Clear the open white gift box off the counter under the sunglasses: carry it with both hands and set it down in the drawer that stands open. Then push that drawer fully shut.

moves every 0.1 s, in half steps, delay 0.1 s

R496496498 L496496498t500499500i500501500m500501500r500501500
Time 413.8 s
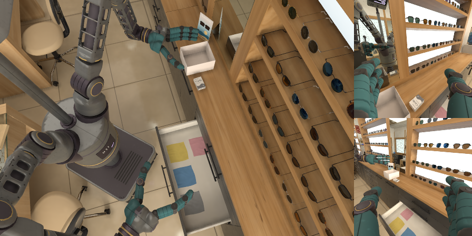C569 R487776276558513580581492442201t500381732i537616735m500616735r463616735e366683237 L513788465593507465465503407201t500620732i537383734m500383734r463383734e420676463

R498498510t500506500i500494500m500494500r500494500 L497498503t500494500i500506500m500506500r500506500
R502502527499500502500t500511500i500489500m500489500r500489500 L496498509500498500500t500488500i500512500m500512500r500512500
R506506552497500503500t500511500i500489500m500489500r500489500 L496502516499498502500t500489500i500512500m500512500r500512500
R511510572494502504500t500509499i500489499m500489499r500489499 L496504520499498502500t500490500i500511500m500511500r500511500
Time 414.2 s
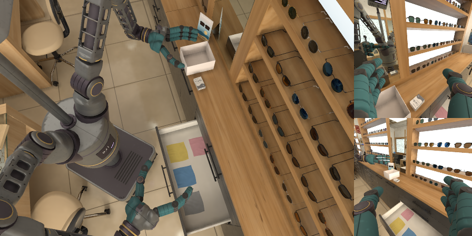C569 R488777280558514580581492443190t500389733i537608735m500608735r463608735e367683237 L513789466594507466465503406190t500611732i537392735m500392735r463392735e420676464

R512512585494504508500t500507500i500489500m500489500r500489500 L498504525498496504500t500493500i500511500m500511500r500511500
R513514594494504510500t500506500i500489500m500489500r500489500 L496506531498494506500t500494500i500511500m500511500r500511500
R514514597494504510500t500506500i500488500m500488500r500488500 L495506533498494506500t500494500i500511500m500511500r500511500
R514516597494504510500t500507500i500489500m500489500r500489500 L495508537497492507500t500493500i500511500m500511500r500511500
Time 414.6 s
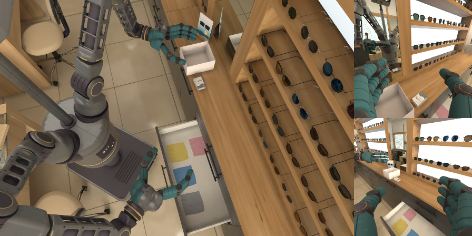C569 R492781301559521578581495441166t500398733i537593735m500593735r463593735e369678243 L513791473594510468468500405165t500601733i537408735m500408735r463408735e420677465

R514516597493504512500t500508500i500489500m500489500r500489500 L496510542498492510500t500492500i500511500m500511500r500511500
R514514597493504512500t500509499i500488500m500488500r500488500 L495510543497492512500t500491499i500511500m500511500r500511500
R514514597493506512500t500509499i500488500m500488500r500488500 L495510543497490512500t500491499i500511500m500511500r500511500
R513514599495506513500t500509499i500488500m500488500r500488500 L496510542499490513500t500491499i500512500m500512500r500512500
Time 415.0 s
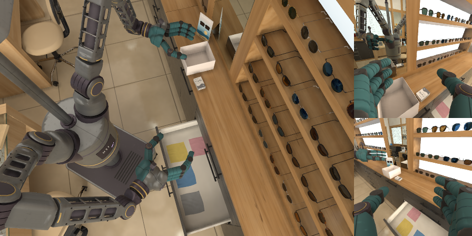C569 R496784318559527576579499439145t500407732i537580735m500580735r463580735e372676248 L513794481595516472472496404145t500593732i537419735m500419735r463419735e420676465

R513516599495506513500t500510500i500488500m500488500r500488500 L494508536498490514500t500490500i500512500m500512500r500512500
R513516599496506514500t500510500i500488500m500488500r500488500 L494508534498490514500t500490500i500512500m500512500r500512500
R514516597496506514500t500511500i500488500m500488500r500488500 L495506533498492514500t500489500i500512500m500512500r500512500
R512516596498506514500t500512500i500488500m500488500r500488500 L494508530498492516500t500489500i500512500m500512500r500512500
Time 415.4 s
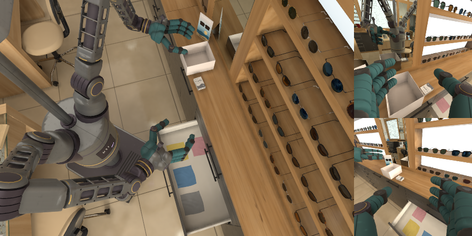C569 R501789342558535573576506436117t500419732i537564735m500564735r463564735e380675256 L513797490594526478479491403117t500581732i537435735m500435735r463435735e418674462

R511516598498506514500t500512500i500488500m500488500r500488500 L494508530499492517500t500489500i500512500m500512500r500512500
R511516598498508514500t500511500i500488500m500488500r500488500 L494506526500492515500t500489500i500512500m500512500r500512500
R511516598498508514500t500512500i500488500m500488500r500488500 L495504524498492514500t500488500i500512500m500512500r500512500
R511516598498508514500t500512500i500488500m500488500r500488500 L495506522498494516500t500488500i500512500m500512500r500512500
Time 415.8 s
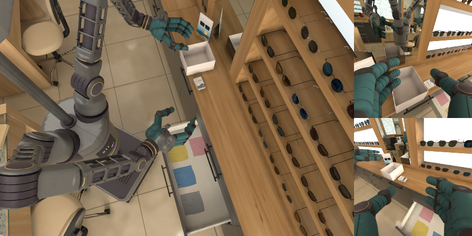C569 R504794363557542570572514433090t500432732i537550735m500550735r463550735e389675264 L512800496592536482486487402091t500569732i537449735m500449735r463449735e416671459

R512516596498508514500t500512500i500490500m500490500r500490500 L495508522499494517500t500488500i500511500m500511500r500511500
R511516598498506514500t500512500i500495500m500495500r500495500 L493506521500494515500t500488500i500506500m500506500r500506500
R511516598499506513500t500512500i500496500m500496500r500496500 L492506520498494514500t500488500i500504500m500504500r500504500
R511516598499508513500t500512500i500498500m500498500r500498500 L492506520498494516500t500488500
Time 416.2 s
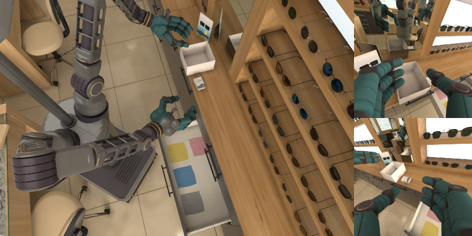C569 R507798381555548568568521430069t500443732i537542735m500542735r463542735e396675273 L511803500588544484490485402069t500557732i537459735m500459735r463459735e415670457

R511516598499508513500t500512500 L492508518499494517500t500488500
R510516597499508513500t500502500i500498500m500498500r500498500 L493506517499494517500t500498499i500502499m500502499r500502499
R510518595497508512500t500507498i500495499m500495499r500495499 L494506515498494514500t500493498i500505499m500505499r500505499
R510516597497508512500t500504500i500501500m500501500r500501500 L492508514498494514500t500496500i500499500m500499500r500499500
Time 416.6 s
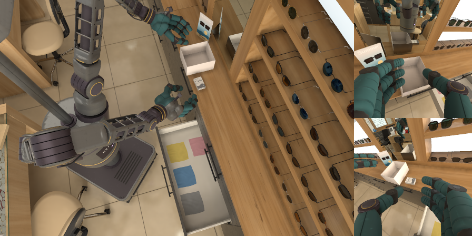C569 R510803404553554566562528427056t500454732i537538735m500538735r463538734e407676294 L510806505582555487497482402056t500547731i537462734m500462734r463462734e413667454

R511516600495506511500t500506499i500499500m500499500r500499500 L491510516498494516500t500495500i500501500m500501500r500501500
R509518599494506510500t500501500i500503500m500503500r500503500 L490510513498496516500t500500501i500497501m500497501r500497501
R509518599494508508500 L490510513498496516500t500500501
R509518599494508508500t500499501e504508632 L490512513499496517500i500499500m500499500r500499500
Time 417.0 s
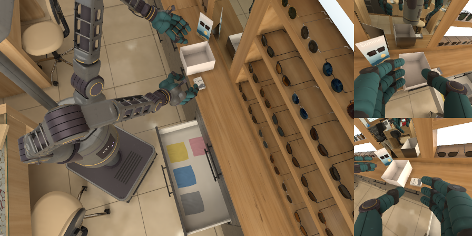C569 R513808425550561562557531424053t500458731i537539734m500539734r463539734e412678314 L509809508576564489503480402054t500543732i537461735m500461735r463461735e413667452

R509518599493508506500e501514628 L488512512498496516500
R509516599493506506500e498520625 L489512511498496514500t500499500
R509518599493506506500 L488514508497498512500
R509516599492506503500 L488512508497498512500
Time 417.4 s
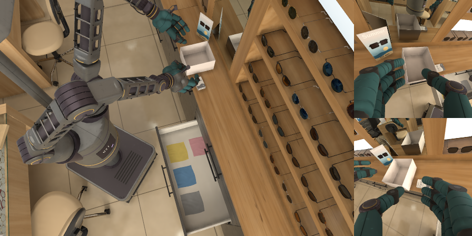C569 R515812443548566558552532421054t500457732i537540734m500540734r463540734e413681330 L507813510570571490507479403054t500543732i537461734m500461734r463461734e413666452

R507516594493506501500 L488512508498498510500
R505514587493506501500 L489512506499500508500
R506510570 L490512504498500506500
R505506552496504498500 L492508503498500504500
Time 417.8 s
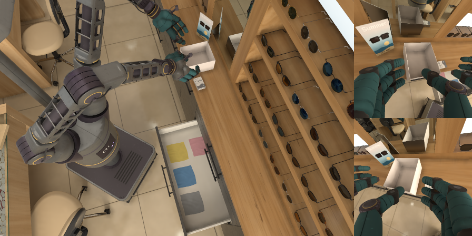C569 R517817463547571552548529417054t500457732i537540734m500540734r463540734e415689351 L505817512565575489509477403054t500543732i537461734m500461734r463461734e415668453

R501502529 L494504500
hold
hold
L496494498
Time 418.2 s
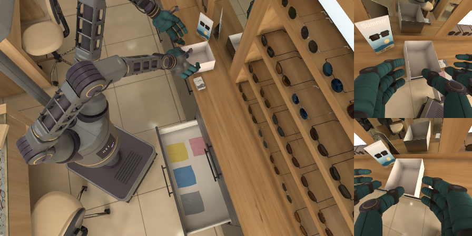C569 R517818467548572551548527416054t500457732i537540734m500540734r463540734e414690356 L505818512564576488509477403054t500543732i537461734m500461734r463461734e415668454

hold
L497496501499500502500
hold
R496492498 L498496499500500500500
